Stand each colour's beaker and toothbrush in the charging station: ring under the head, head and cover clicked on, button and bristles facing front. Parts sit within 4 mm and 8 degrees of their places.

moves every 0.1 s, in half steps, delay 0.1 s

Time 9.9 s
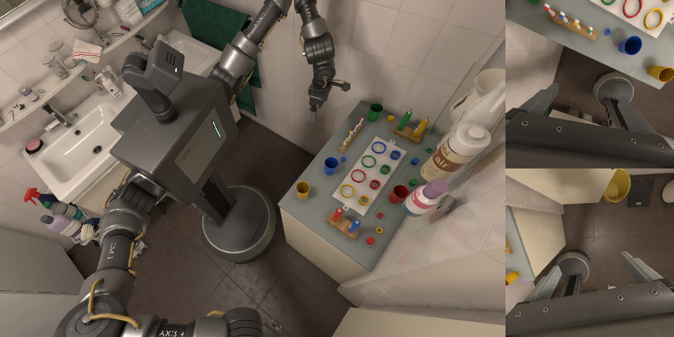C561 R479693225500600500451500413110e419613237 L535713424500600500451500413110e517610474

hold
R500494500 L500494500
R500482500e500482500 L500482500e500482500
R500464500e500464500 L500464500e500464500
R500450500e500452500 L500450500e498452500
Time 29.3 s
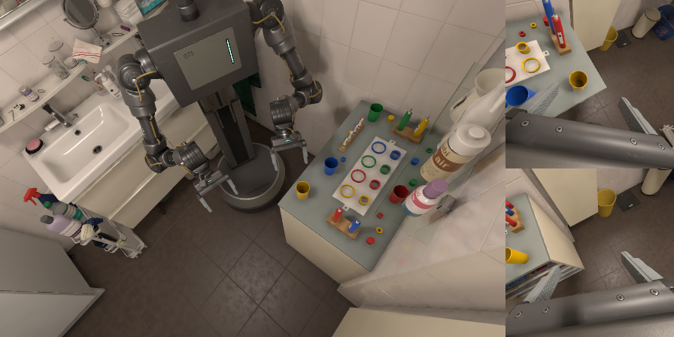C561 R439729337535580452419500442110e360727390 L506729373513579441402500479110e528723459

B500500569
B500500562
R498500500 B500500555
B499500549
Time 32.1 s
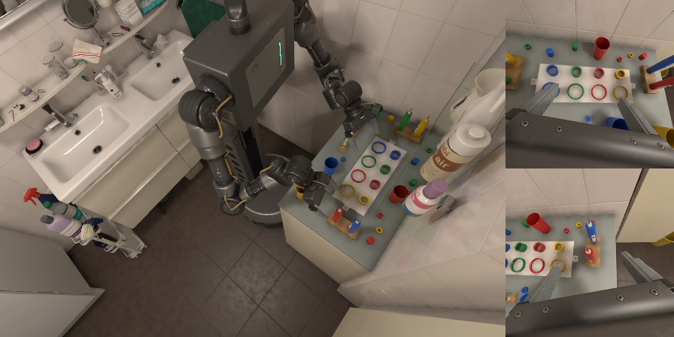C561 R537729329553580473455500411110e445727338 L579729392539580453423500436110e556724482

hold
hold
hold
B503500506
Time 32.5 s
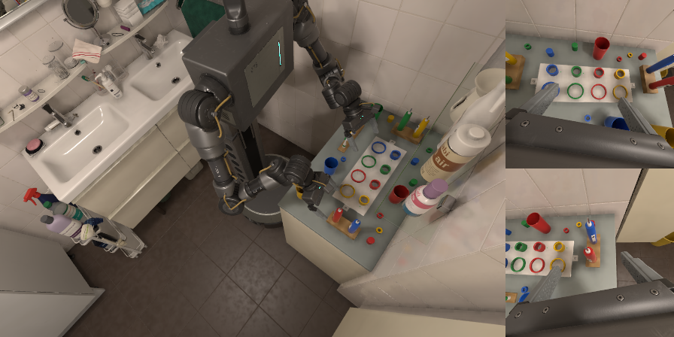C561 R537729329553580473455500411110e445727339 L579729392539579453423500436110e556724482

B509500520
B515500535
L506502501 B517501539
R508502501 B514500530
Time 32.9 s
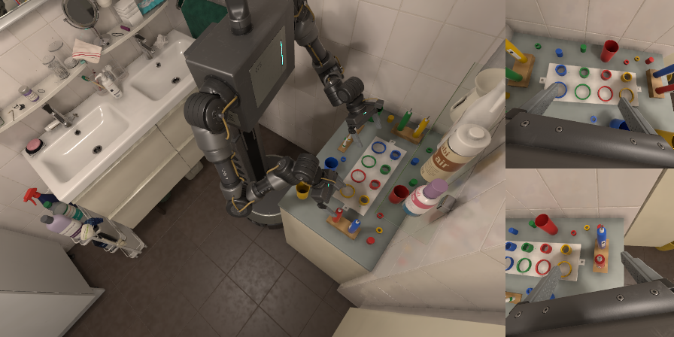C561 R547729333555580477461500408110e453727336 L585728398542579456428500431110e557724485

hold
R492498501 L492496499
hold
hold
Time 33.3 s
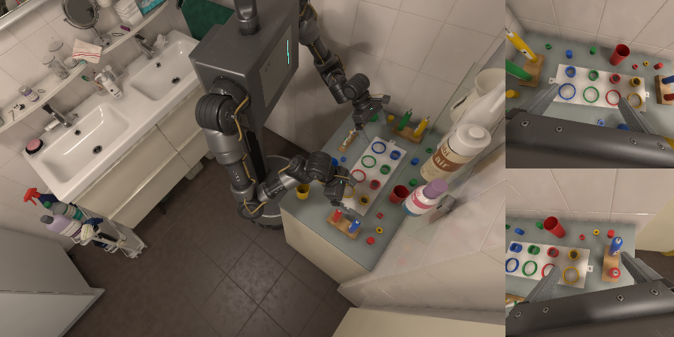C561 R554730335556580479464500407110e462727334 L589728402543579458430500428110e557724488

R504500499
hold
hold
hold
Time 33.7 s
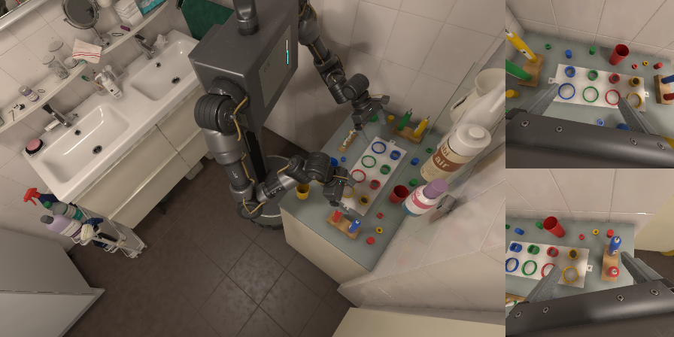C561 R554730334555580479464500407110e461727334 L590729401543580458430500428110e557724488

R517506508497502494500 L511512506500496500500
R545516516496504488500 L531528516500494500500
R574532526493504483500 L550542537500488500500
R591542531493504481470 L557546558500484500470
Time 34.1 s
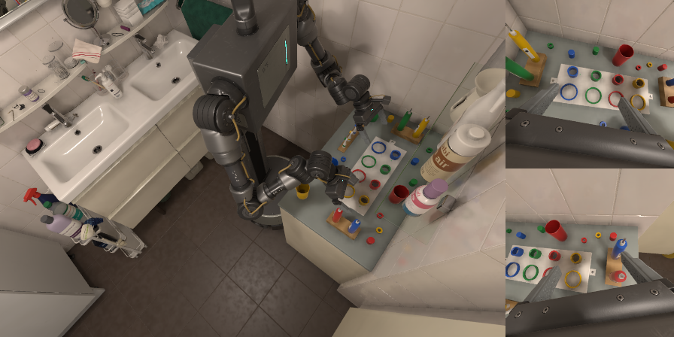C561 R559732336559577476463500407110e462726333 L593732403544580459432500427110e555725488

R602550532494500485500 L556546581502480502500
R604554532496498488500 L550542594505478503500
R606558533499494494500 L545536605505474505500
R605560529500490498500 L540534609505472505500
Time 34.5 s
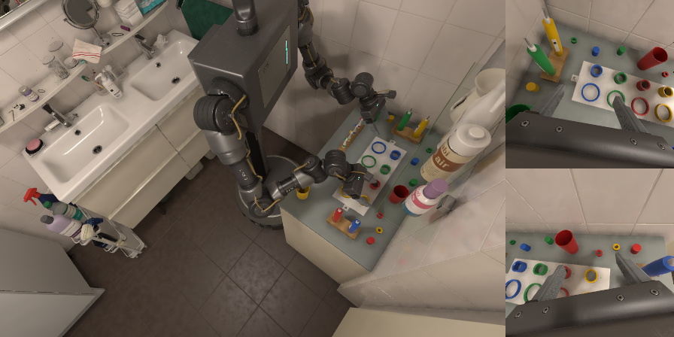C561 R579742342566570473462500407084e472725334 L603740419548581466443500418082e543730491

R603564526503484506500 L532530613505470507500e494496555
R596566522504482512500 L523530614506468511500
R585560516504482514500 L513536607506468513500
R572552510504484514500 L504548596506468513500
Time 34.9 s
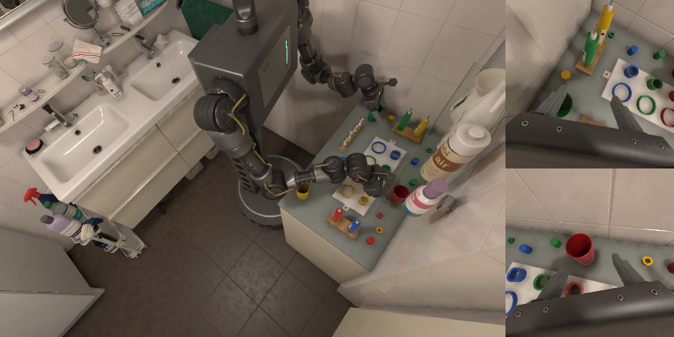C561 R599754347565574481471500404080e485727352 L609746441548585479461499408080e539730501

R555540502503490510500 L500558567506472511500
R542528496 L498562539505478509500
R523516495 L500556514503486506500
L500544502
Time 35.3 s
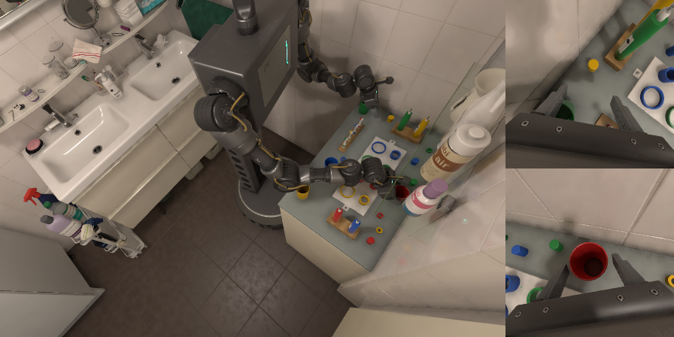C561 R609762347561578485477500403080e497722356 L609758453544589490477500403080e535730505

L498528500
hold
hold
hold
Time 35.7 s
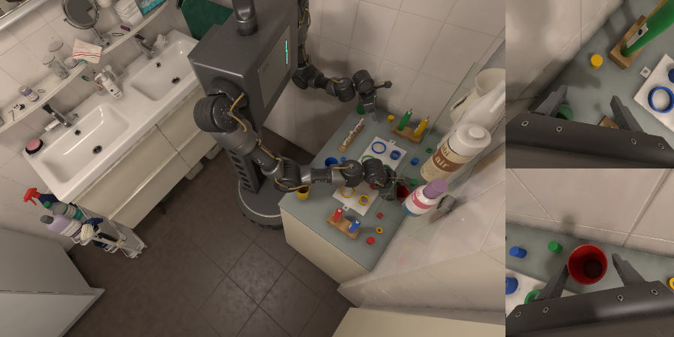C561 R610762347562577486477500403080e498721356 L609762453544589491479500402080e528733497

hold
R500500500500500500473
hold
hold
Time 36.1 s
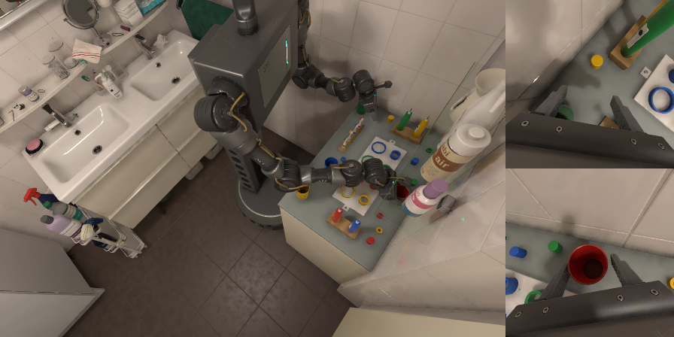C561 R610762347562577486477500403067e498721357 L609762453544589491479500402080e528733498

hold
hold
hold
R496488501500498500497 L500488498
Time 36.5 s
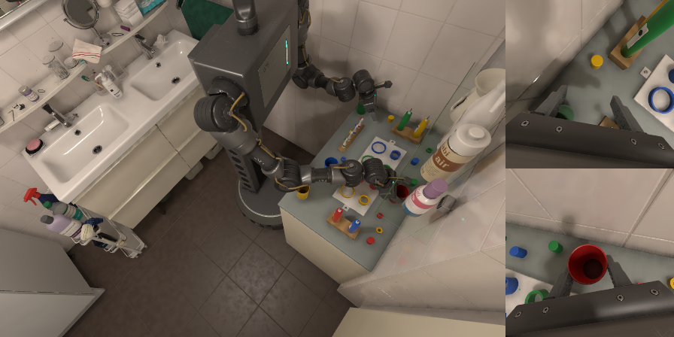C561 R610762347562577486477500403055e498721357 L609762453544589491479500402080e528733498

R493466505 L500466498
R478448517 L497452510500504498500
R455444541500496500500 L492452527499512496500e512488543
R430454559500492500500 L476466544498512498500e474498530
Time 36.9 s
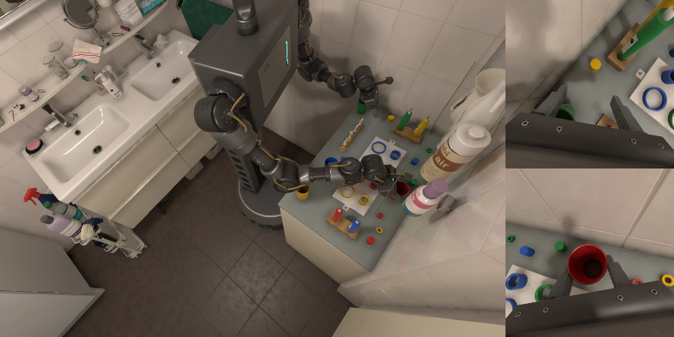C561 R607755349562577486478500402055e497722357 L609756454545589490477501403080e535730506

R415466569500488500500 L456484559500506502500e458496542
R410482574500484500500 L448510558503496508500
R414496575500480500500 L460536542504488514500
R421510572500478500500 L479550521502486514500
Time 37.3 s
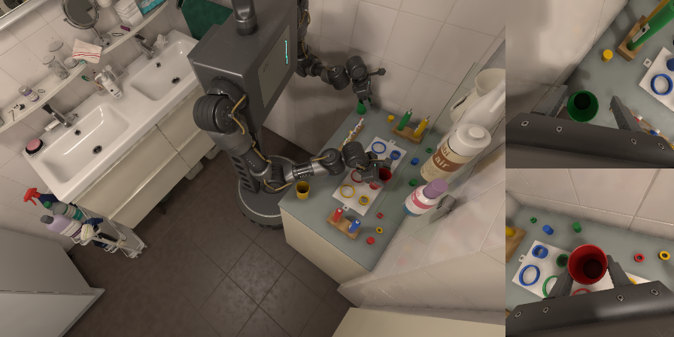C561 R591749363563577492487500401055e484728358 L601754465543590489475500403080e529729514

R434518560500478500500 L493548505
R450526544500480500500 L500534500
R468530527500484500500
R484526514502490500500 L500504500
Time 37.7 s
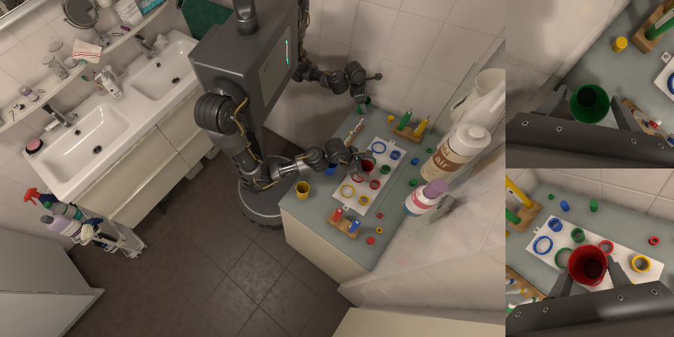C561 R579753374564577500501500400055e471732363 L600762466538592491480499402080e522731508

hold
hold
R500500500
hold
